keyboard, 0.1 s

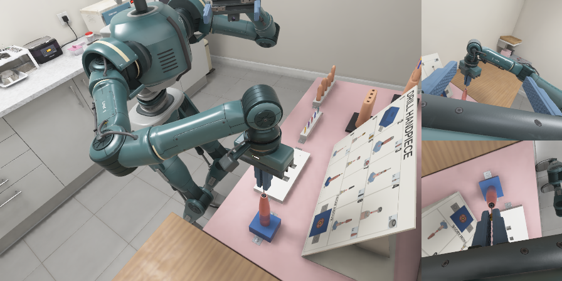R 44 469 355, 0 100 0, -76 0 65, 5. L 17 198 652, -13 7 -99, -99 -6 13, 110. Base. Camera 1471, -11 67 74, 99 16 0

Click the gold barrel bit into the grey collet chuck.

R> a1 f1 s1 x5
